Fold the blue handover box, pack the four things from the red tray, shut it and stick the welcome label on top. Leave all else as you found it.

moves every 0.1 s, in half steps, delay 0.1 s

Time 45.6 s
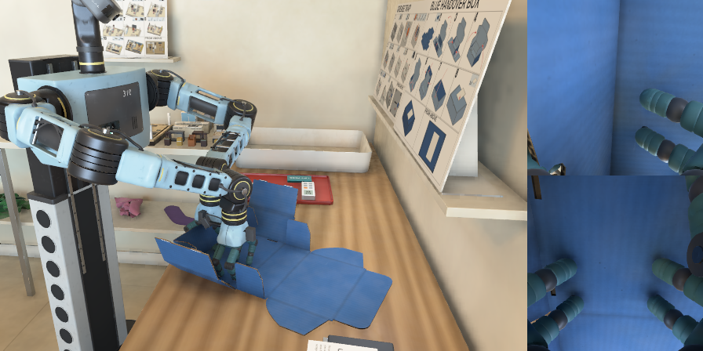C521 R485649475500600499543501590058t519462619i519537619m481536619r481464619e426565438 L468649501496600499588503453034t519525610i519475609m481476608r481525610e485577573

Rt500498501
Rt500499501r500499500
Ri500501500 Lt500503503i500497504m500497504r500504503
Rt499500500 Lt500515514i500485517m500484517r500513515
L502508499503498501500t500515516i500483518m500482518
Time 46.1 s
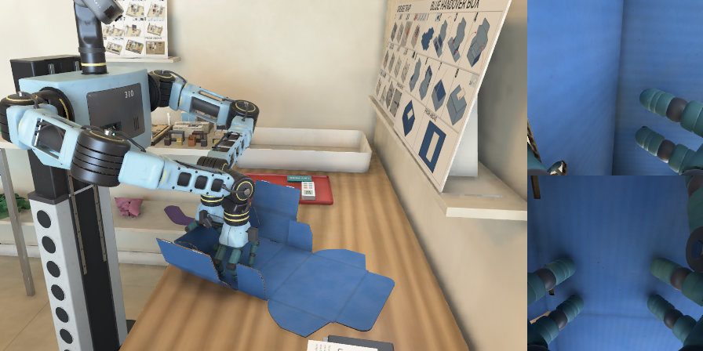C521 R487649475500600500543500590058t519461620i519536619m481536619r481464619e426565437 L468649500497600499588503453035t519526610i519475610m481475610r481525610e485577574

Rt499501500 Li500483515m500483515r500510511
Ri500501500 L502512499t500507506i500486509m500487509r500507506
Rt500502500 Lt500509504i500491504
R502502499 L502520499t500510503i500495502m500496502r500504502
R510482498500502500500t500502499 Lt500512503i500495500m500501500
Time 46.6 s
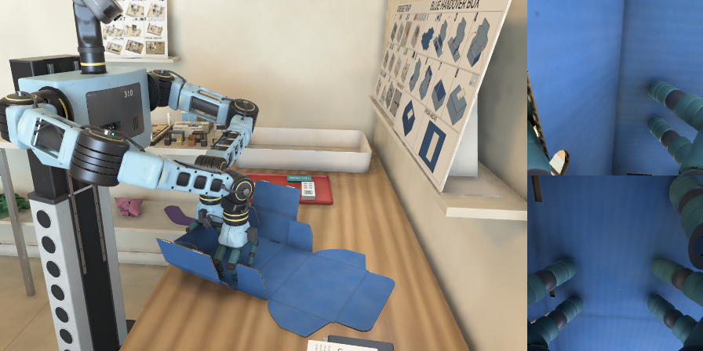C521 R486649475500600500543500590058t518462620i519536619m481536619r481463619e426565438 L468648500498600500588502453062t519534625i519456630m481452630r481538625e485576573

R522464496500504500500 Lt500513502i500497499m500503499r500504501
R554462492500510500500t501501499 Lt500505500i500504501m500505502r500499500
R582478492502514499500 Lt500500499i500512500m500510502r500493499
R591500492502514499500 Lm500510502
R580518496500512500500 Lt500499498i500512499m500511501r500492498
